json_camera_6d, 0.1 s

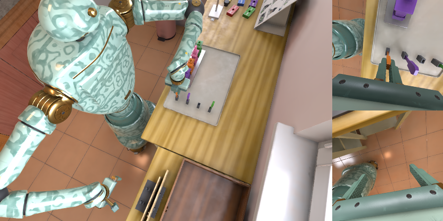R -261 391 838, 7 36 93, -44 85 -30, 110. L 58 -100 905, 5 36 93, 92 35 -18, 9. Base. Camera 1696, -7 -36 -93
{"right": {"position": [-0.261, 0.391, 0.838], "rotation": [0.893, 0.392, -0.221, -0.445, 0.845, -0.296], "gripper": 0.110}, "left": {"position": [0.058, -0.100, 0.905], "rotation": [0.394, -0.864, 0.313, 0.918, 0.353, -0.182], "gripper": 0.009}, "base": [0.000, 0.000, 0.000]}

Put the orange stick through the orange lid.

{"right": {"position": [-0.261, 0.390, 0.838], "rotation": [0.893, 0.392, -0.221, -0.445, 0.845, -0.297], "gripper": 0.110}, "left": {"position": [0.057, -0.102, 0.903], "rotation": [0.394, -0.864, 0.313, 0.918, 0.353, -0.182], "gripper": 0.007}, "base": [0.000, 0.000, 0.000]}
